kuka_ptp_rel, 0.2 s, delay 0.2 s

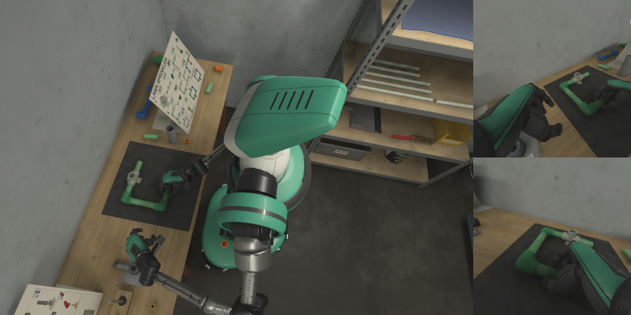R joints 3 22 -52 102 -22 -41 82, 384 45 22, 18 47 -86, 98 -6 17, 11, tips 16 27 124, 16 63 126, 7 44 66, -10 42 58, -22 41 53. L joints -22 52 8 116 82 -47 -3, 385 255 150, -5 -50 -87, -97 24 -8, 23, tips 15 -20 124, 15 -74 125, 7 -43 74, -10 -40 66, -21 -39 59. Torso joints 360. Base. Camera 80 409 1305, 2 -43 -90, -98 -17 7

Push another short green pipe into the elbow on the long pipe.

R: PTP_REL {A1 0.38, A2 -0.72, A3 -0.40, A4 -0.54, A5 -0.34, A6 -0.31, A7 0.19}
R: GRIP(0.0)
L: PTP_REL {A1 0.00, A2 0.02, A3 0.01, A4 0.07, A5 -0.05, A6 -0.01, A7 0.10}
L: GRIP(23.7)
